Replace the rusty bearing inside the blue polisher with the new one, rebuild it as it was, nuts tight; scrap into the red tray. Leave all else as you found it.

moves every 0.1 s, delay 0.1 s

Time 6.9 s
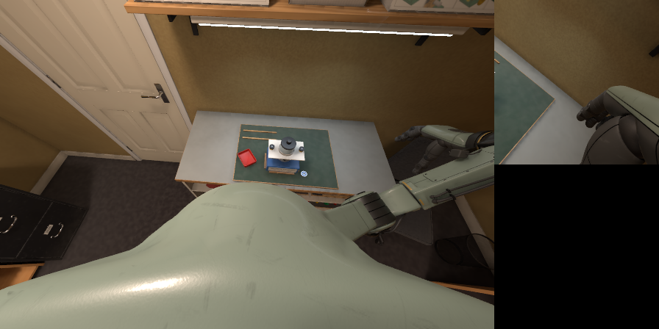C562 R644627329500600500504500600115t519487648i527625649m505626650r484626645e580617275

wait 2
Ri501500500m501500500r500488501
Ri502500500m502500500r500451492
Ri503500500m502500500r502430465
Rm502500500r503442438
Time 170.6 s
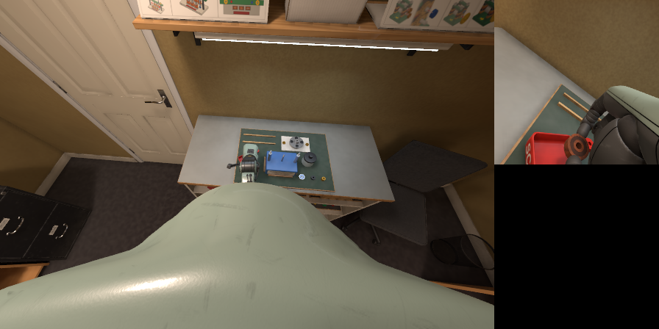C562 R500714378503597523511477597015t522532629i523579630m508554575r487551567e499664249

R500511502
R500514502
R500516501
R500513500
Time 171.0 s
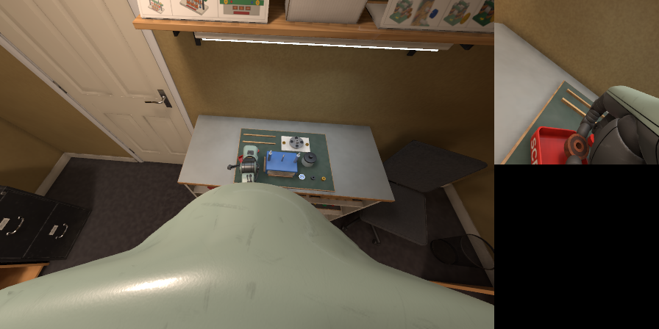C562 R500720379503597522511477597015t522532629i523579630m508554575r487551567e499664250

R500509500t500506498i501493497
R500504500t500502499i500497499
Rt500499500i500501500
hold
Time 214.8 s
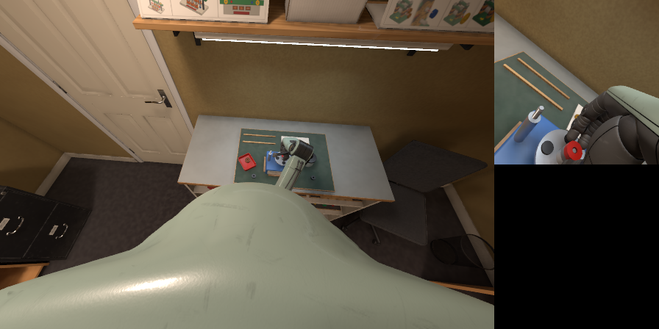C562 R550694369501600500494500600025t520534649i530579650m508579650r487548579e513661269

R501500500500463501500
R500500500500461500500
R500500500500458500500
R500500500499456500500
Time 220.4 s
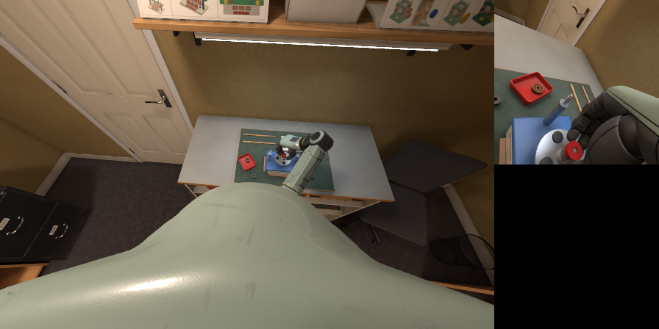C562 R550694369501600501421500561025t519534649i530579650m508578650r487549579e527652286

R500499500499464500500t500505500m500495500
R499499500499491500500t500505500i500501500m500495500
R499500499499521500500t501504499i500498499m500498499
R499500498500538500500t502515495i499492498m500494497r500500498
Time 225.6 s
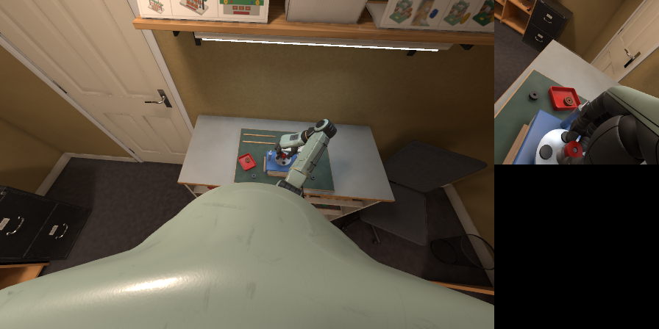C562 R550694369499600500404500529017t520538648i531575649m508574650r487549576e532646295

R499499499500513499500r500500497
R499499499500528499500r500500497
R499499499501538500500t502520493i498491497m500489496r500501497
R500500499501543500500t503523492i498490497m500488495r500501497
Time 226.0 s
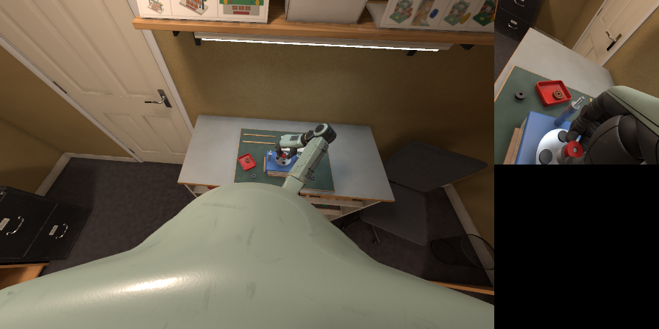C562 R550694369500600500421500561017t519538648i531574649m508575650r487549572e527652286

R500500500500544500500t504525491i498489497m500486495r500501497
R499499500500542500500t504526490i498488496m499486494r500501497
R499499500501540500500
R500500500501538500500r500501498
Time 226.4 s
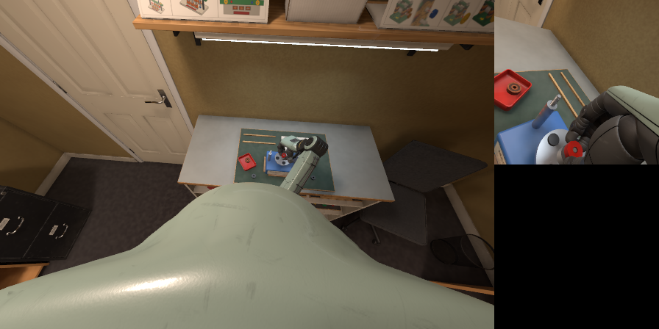C562 R550694369499600500474500596015t518539648i531574649m507574650r487550568e516660272

R500499500500536499500
R499499501500534499500
R500499501500533499500
R500499501500532500500
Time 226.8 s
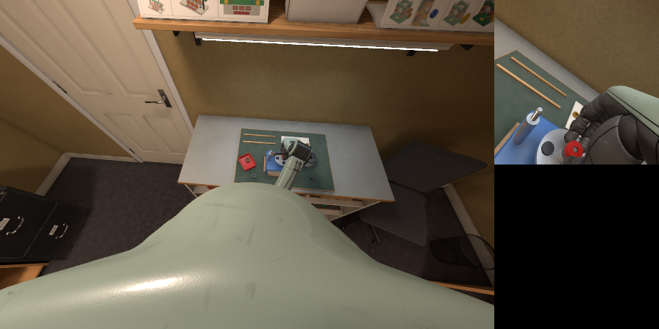C562 R550694369500600500526500596015t518539648i531574649m507573649r487551567e509662266

R500499501500532500500
R500499501500532499500
R500499501500532499500
R501499501500533500500t505526491i497487496r500501500
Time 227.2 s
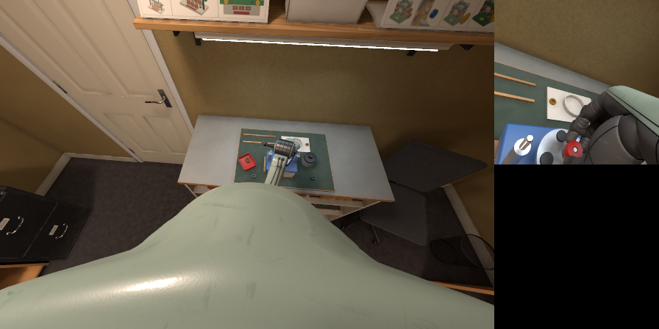C562 R549694369500600500569500573015t518539648i531574649m507573649r487551567e505662266

R501499501500534500500
R501499501499536500500
R501500501499538500500
R501500501499539500500
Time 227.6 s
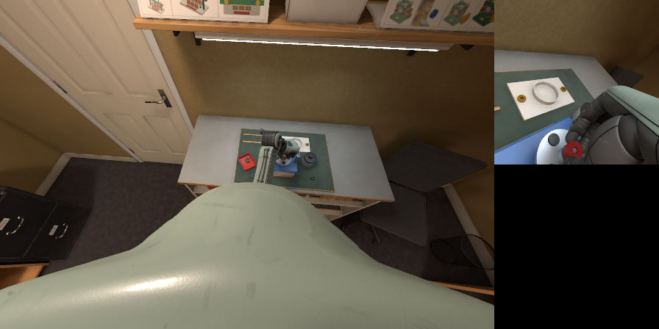C562 R549694369500600501596500527015t519538648i531573650m507573649r487552567e505660275

R501499501499539500500t503514496i499494498m500494498
R501500500499539501500t501500500i500501500m500500501
R501499500499521501500t501500500m500501500
R501500500498490500500t501500500i500501500
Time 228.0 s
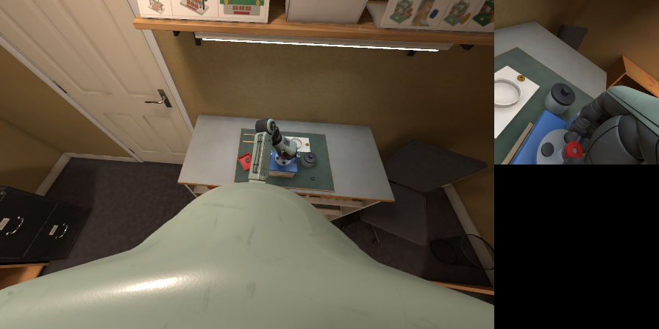C562 R549694369500600501598500478019t518536649i531574650m507574650r487552567e505656287

R500500499499469500500t501500499i500501500m500501499
R500500498499461500500i500502500m500501499
R500501498500460500500t499499499i500503500m500503499
R500501499500461500500m500502500
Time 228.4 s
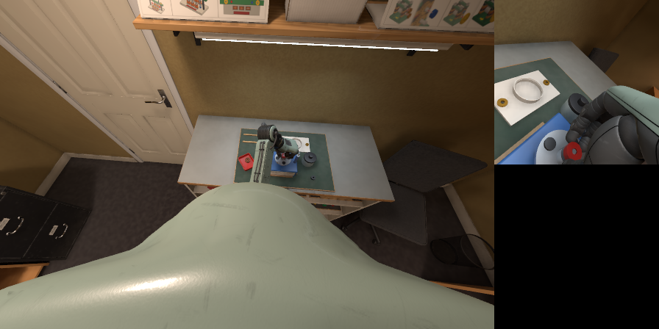C562 R550694369500600500595500531022t519535648i531577650m507576649r487552567e505660275

R500501500500463500500
R500501500500465500500r500498504
R500501499500466501500m501501500r500497507
R500501499500467501500t500500501r500498506
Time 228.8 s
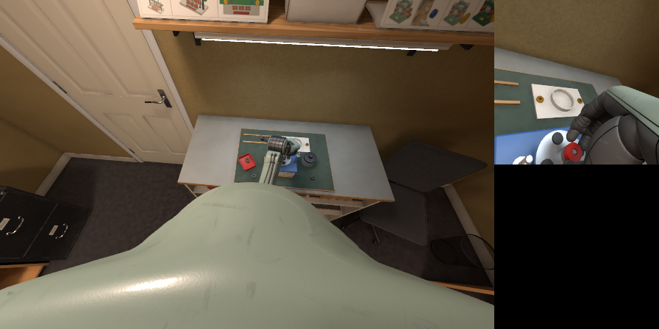C562 R550694369500600500566500575024t519534648i531578650m507577649r487550571e506662266

R501501499500468500500
R501500499500468500500r500500504
R500500500500468501500t501500500i500501500m500500501r500499504
R500500500500468501500r500499504
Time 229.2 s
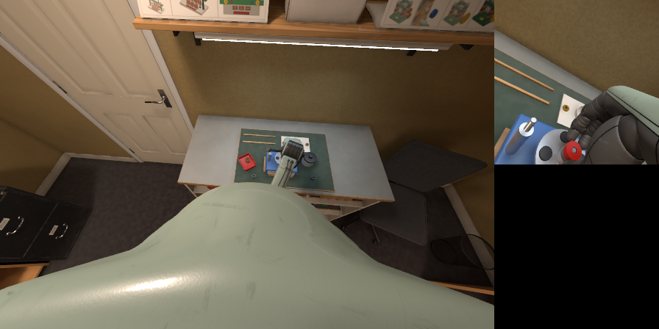C562 R550694369501600500523500597025t519534649i531578650m508578649r487549577e509662266

R501501500500466501500
R501501500500465501500r500500502
R501500500500463501500
R500500500500461500500
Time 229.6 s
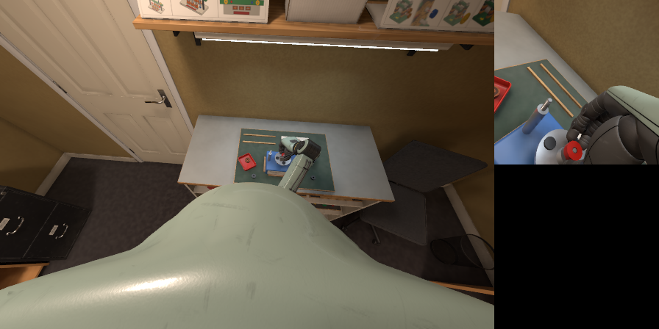C562 R550694369500600500470500595025t519534649i531579650m508578650r487548579e517659273

R500500500500459500500
R500500500499457501500
R501499500499456501500t500503500i500498500m500497500
R501499500499458500500t500505500i500496500m500495500
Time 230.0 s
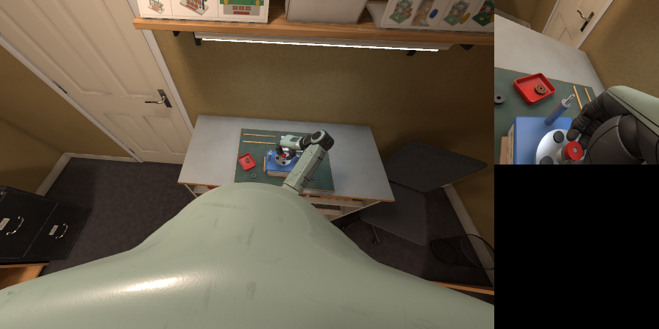C562 R550694369500600501418500558024t519534649i531578650m508577650r487548580e528652287

R500500500499471500500t500505500i500496500m500494500
R499500500499501500500t500505500i500501500m500499500
R499500499499527500500t500506498i499496499m500497498r500500499
R499500498500539501500t501515495i498492498m500493497r500500497
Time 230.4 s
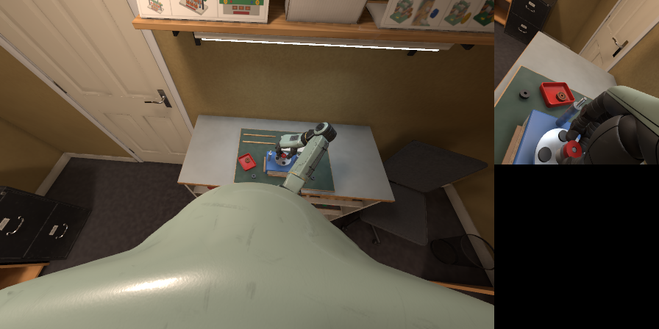C562 R550694369501600500415500553019t519538649i531577650m508574650r487548580e529650288

R499500498500543501500t504524491i498487496m500488495r500500496
R499500499500543500500t505526490i498487495m499487494r500500496
R498500499500542500500t505526491i498486496m499486494r500500497
R498499499500540500500t505526491i498486496r500500497
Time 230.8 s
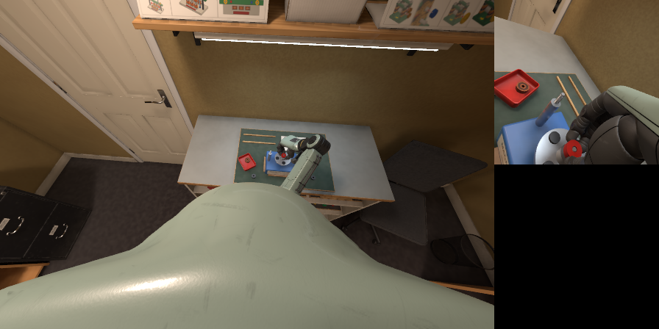C562 R550695369500600500464500593015t518540648i531576650m507572649r487548575e518659274

R498499500500538500500m500488495r500500497
R499499500501536500500t506526490r500501497
R499499500501535499500r500501497
R498499500500534499500
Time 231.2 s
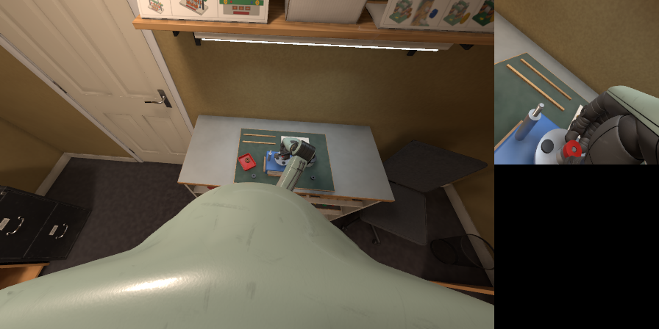C562 R550694369500600500517500598015t519539648i531575650m508572649r487549571e510662266

R498499501500532500500r500501497
R499499501500532500500
R499499501500533500500
R499499501500533499500r500502499
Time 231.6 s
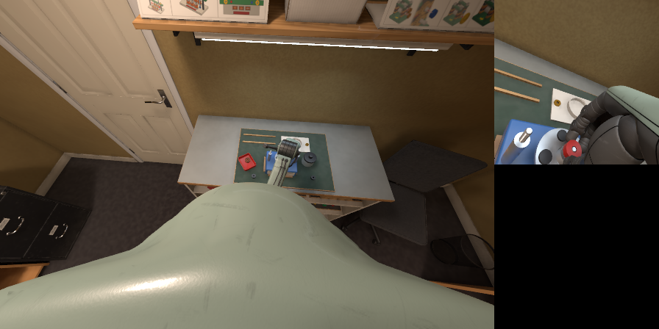C562 R550694369499600500562501579015t519539648i531576650m508572650r487550568e506662265

R499499502500534499500
R499499502500536500500
R500499502500537500500
R500500502500539500500
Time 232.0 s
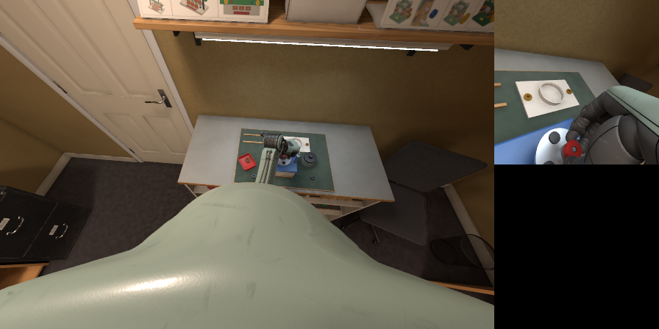C562 R550695369499600500593500537015t519539648i531575650m508572649r487552567e505661273

R500500502500540500500t505523492i498488496m499490496
R500499502499539500500t502510498i499495499m500496499
R501499502499538500500t500499500i500501500m501500500
R501499502499525499500m500501500
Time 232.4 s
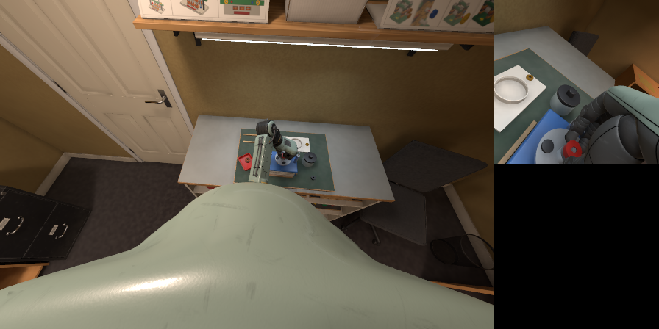C562 R550694369499600501598501479018t518537649i531575650m508573650r487552567e505656288

R500499501499510499500i500501500
Rt502501500i500502500m500501500
Rt502499500i500503500m500502500
Rt502498499i500503500m500503499
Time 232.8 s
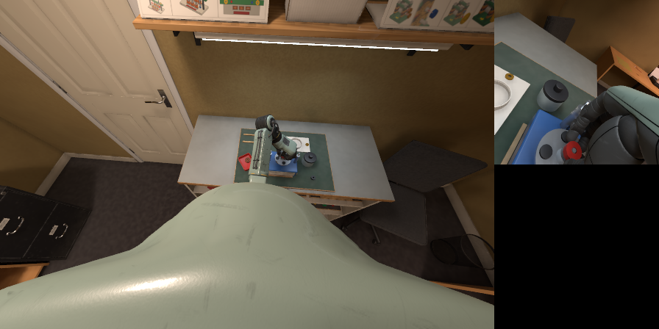C562 R549694369500600500596500471021t518536649i531578650m508575650r487552567e506654291

R501500501500493500500i500501500
R501501500500479500500
R500500499501467500500
R500499498501461500500
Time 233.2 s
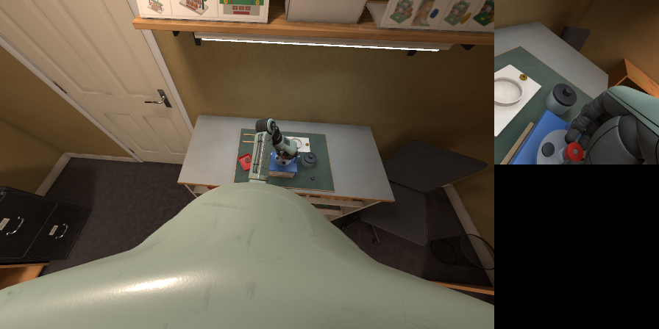C562 R550694369500600500600500499025t519534648i531579650m508577649r487552567e505658283

R500500498501460500500t500500501m500501501r500498505
R500500499500461500500r500499506
R500500500500463500500r500499506
R500500501501465500500r500498505
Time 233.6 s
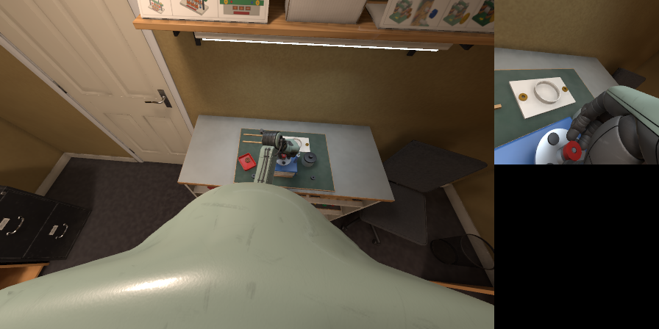C562 R550694369500600499583501555025t519534649i531579650m508578650r487551573e505662270

R500500500501466500500r500498505
R500500499501467500500r500499504
R500500499501468500500r500500503
R501500500501469501500
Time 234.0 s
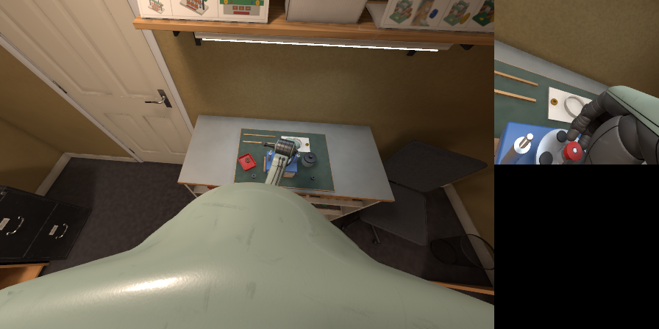C562 R550694369501600500546500589025t519534649i531579650m508578650r487549579e507662265

R501500500500469501500
R501500500500468500500
R500500500501466500500
R500500500500465501500
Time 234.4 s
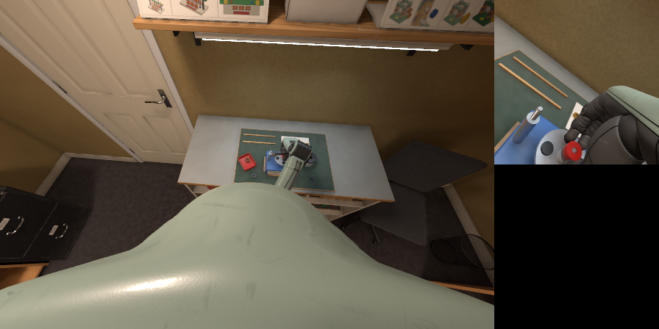C562 R550694369501600500498500600025t519534649i531579650m508578650r487549579e512661268

R501500500500464501500
R501500500500461500500
R501500500499459500500
R500499501499458500500
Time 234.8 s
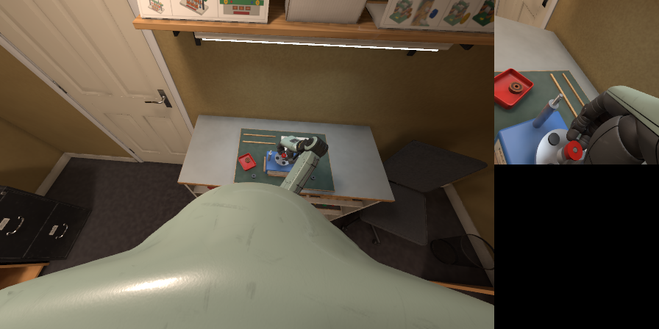C562 R550695369501600501443500582025t519534649i531579650m508578650r487549579e522656279

R500499500499458500500t500501500i500498500m500498500
R500500500499459500500t500505500i500495500m500494500
R500500500499467501500i500495500
R500500500499494501500t500504500i500495500m500500499
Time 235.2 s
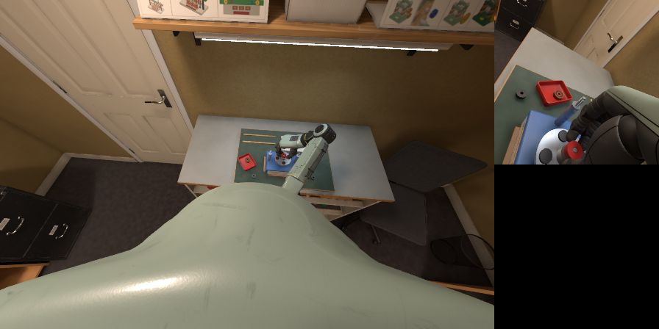C562 R550694369500600501407500537020t519536649i531576650m508575651r487549579e531647292

R500500499499523500500t501505498i499497499m500497498
R500500498500538500500t502516495i498493497m500492496r500500497
R499500498500543500500t503525491i498488496m500487495
R499499499500544500500t504526490i498487495m499486494r500500496
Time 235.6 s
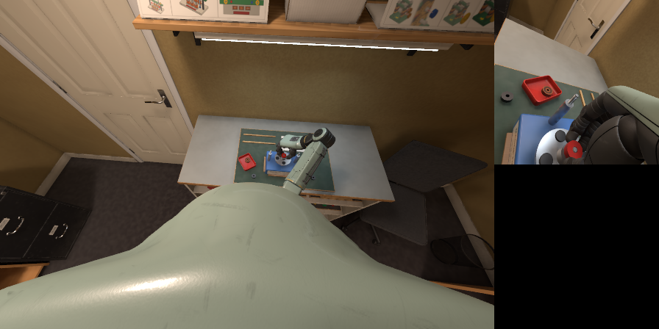C562 R550695369500600500434500575017t518538648i531574650m508575650r487549577e525655282

R499499500500543500500t505525491m499485494r500500497
R499499500501541500500t505525491r500500497
R499499500501538499500m500487495r500500497
R499499500500536499500r500501497
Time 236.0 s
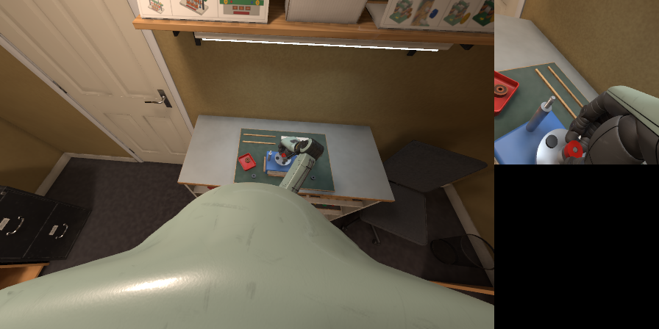C562 R550695369500600500489500599015t518539648i531574649m508574649r487549573e514661270

R500499501500535500500
R500499501501534500500t506525491i497488496r500501497
R500499501501532499500
R500499501500531499500r500501497
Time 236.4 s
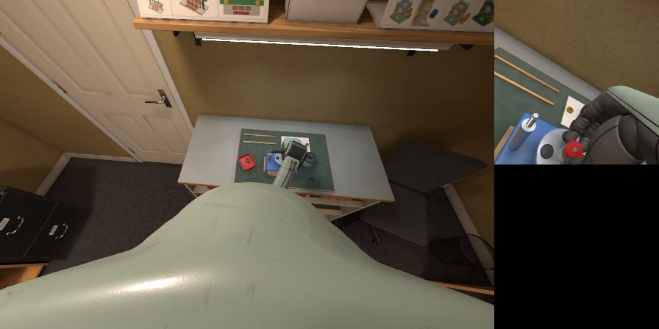C562 R550695369500600500539500592016t519539648i531574649m508573650r487550569e507662265

R500499501500532500500
R500499501500533500500
R500499501500533499500
R500499501500534499500
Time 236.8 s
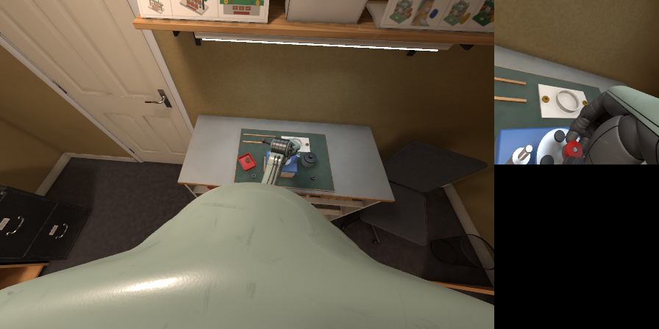C562 R549695369500600500578500563016t519539648i531574649m508573650r487551568e505662267

R500499501500536500500
R501499501499538500500
R501499501499540500500t504525491m500488495r500501500
R501499501499540500500t502512497i499494499m500495498
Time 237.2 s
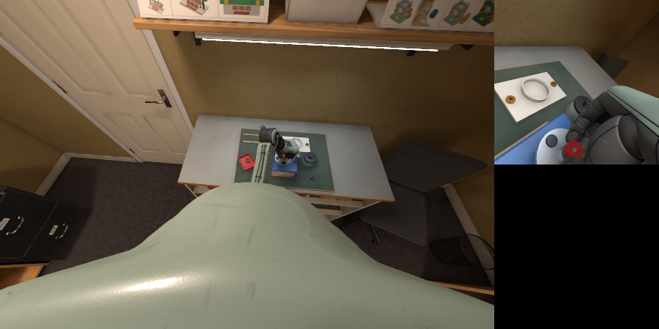C562 R549695369500600501599500511016t519538648i531574649m508573650r487551568e505659279

R501499501499538500500t501500500i500501500m499500500r500499500
R501499501499518500500t501500500m500501500r500499500
R501499500499488500500t501500500i500501500
R501499499500468500500t501500500i500501500m501501500
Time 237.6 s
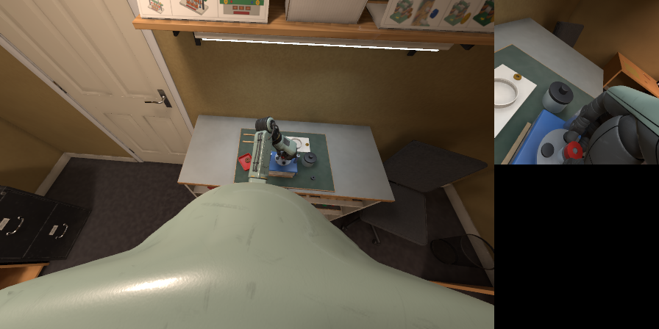C562 R549695369500600500599500488020t519536649i531575650m508575650r487551568e505656285

R500500499500461500500t500500499i500502500m500501500
R500500499500460500500t499500499m500502500
R501501499500461500500
R500501500501463500500
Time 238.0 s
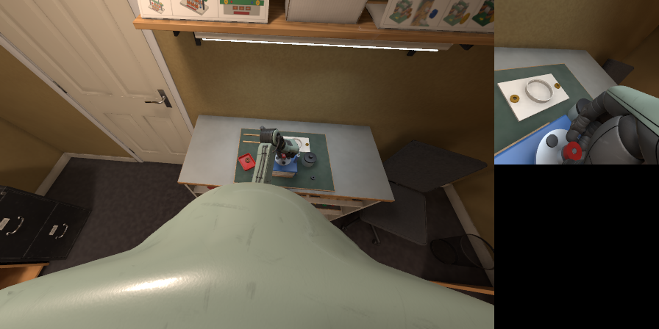C562 R550694369500600499589500545023t519535648i531577650m508577650r487551568e505661272

R500500500501465500500
R500500499501466500500
R500500499501467500500
R501500500500468500500
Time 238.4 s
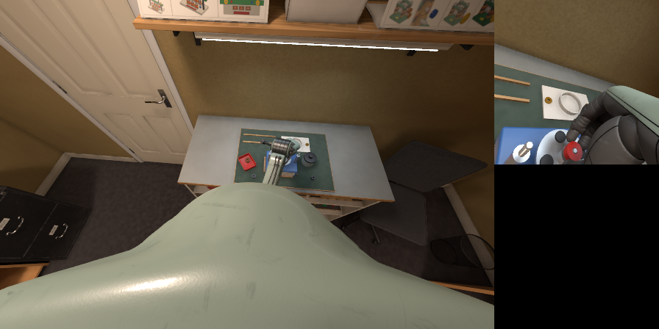C562 R550694369501600500555500583023t519534648i531577650m508577650r487551568e506663265

R501500500500468500500r500500501
R501500500500468501500
R500500499500468501500m500501500r500499504
R500500500500467501500t500499501i500501500r500499506
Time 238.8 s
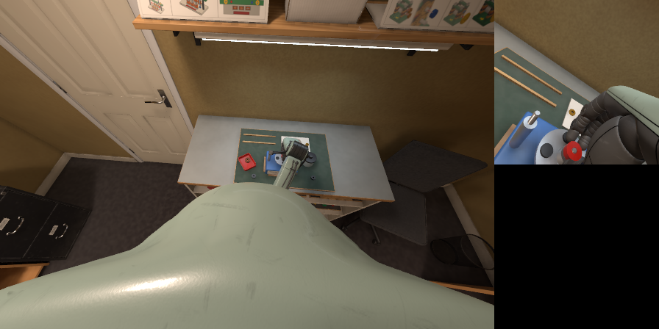C562 R550694369501600500509500600023t519535648i531577650m508577650r487550569e510662267

R501500500500466500500r500499506
R501500500500464500500r500499506
R501500500500461501500r500499505
R501500500499459501500
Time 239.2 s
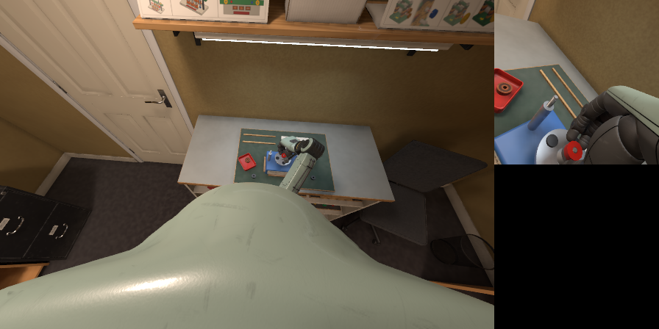C562 R550695369501600501455500589025t519534649i531578650m508578650r487549577e519658276

R500500500499458500500r500500502
R500500501499458500500t501503500i500499500m500497500
R500500501499460500500t501506500i500496500m500495500r500500501
R500499500499465501500m500495500
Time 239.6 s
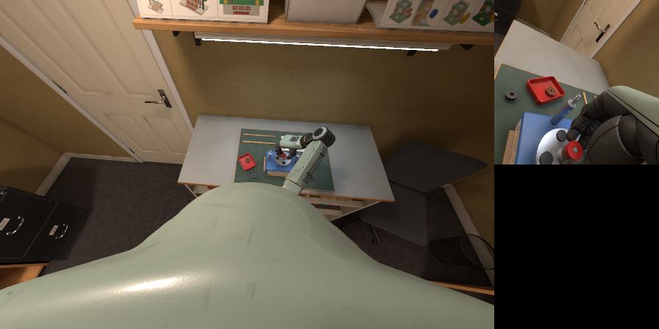C562 R550695369501600501411500546021t519536649i531577650m508575650r487549579e530649290

R500499499499480501500t500501500i499500500m500499500
Rt500511497i499496499m500495498r500500498
R500499499500499500500t501521493i498491497m500491495r500500496
Rt502527490i498487496m499487494
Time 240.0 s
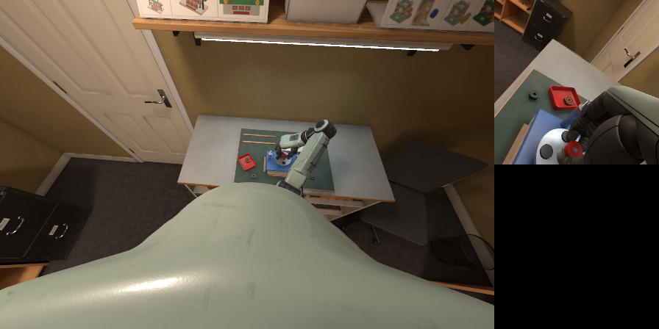C562 R550695369500600500404500529017t520539649i531576650m508574650r487549578e532646295

Rr500500496
R499499500500504500500t502526490i498487496m500486494r500500497
R499499500500518500500r500500497
R499499499500532499500r500501497
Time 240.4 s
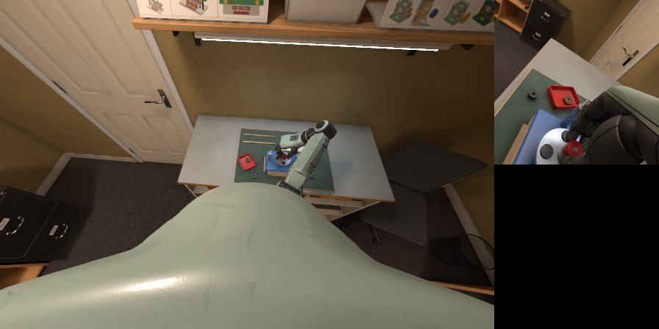C562 R550695369500600500408500540015t520540648i531575650m508573650r487549573e531648292

R499499499500540499500t502522492i498489496m499488495r500501497
R499499499500542500500t502526490i498487496m499486494r500501497
R499499500500542500500r500501497
R499499500501542500500t503526490
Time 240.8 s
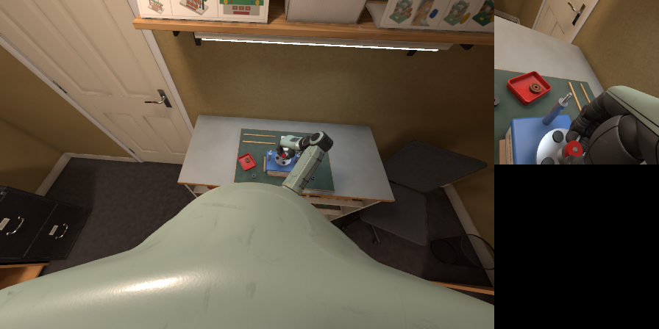C562 R550695369500600499448501586015t519540648i531574650m508573650r487550569e521657278

R499499500501540500500r500501498
R499499500501537500500
R499499500500536499500
R499499501500534499500
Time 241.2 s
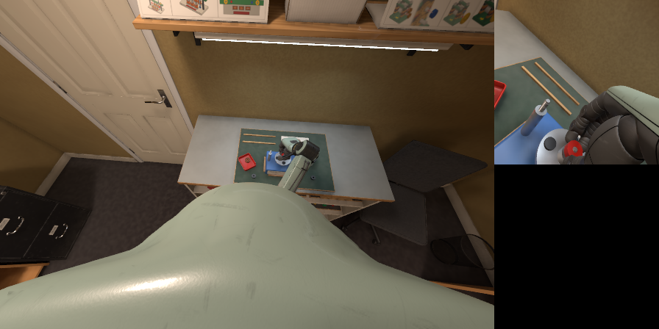C562 R550695369499600500504500600015t519540648i531574650m508573650r487551567e511661268

R500499501500533499500
R500499501500532499500
R500499501500532499500
R500499501500532500500
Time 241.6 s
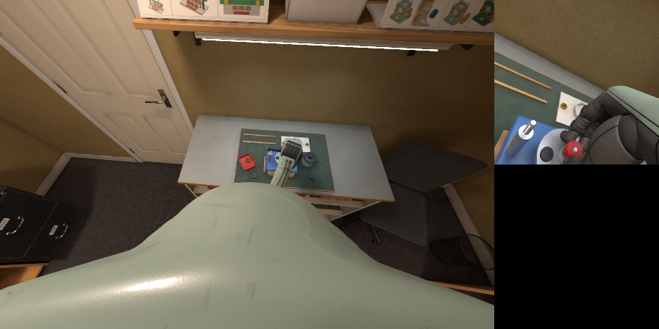C562 R550695369500600500551500586015t519539648i531574650m508573650r487551567e506663265

R500499501500532500500
R500499501500533500500
R500499501500535499500
R501500501499536499500
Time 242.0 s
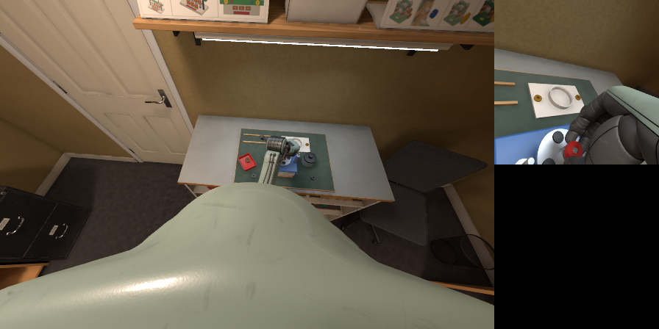C562 R549695369500600501586500550015t516539648i532573649m508574650r487551567e505662269

R501500500499538500500t507527490i497490496r500501500
R501500499499540501500t509525492i498491497m499487495
R501500499499540501500t505511498i499496499m499494498
R501499499499538500500t502500500i501500500m500499500r500499500
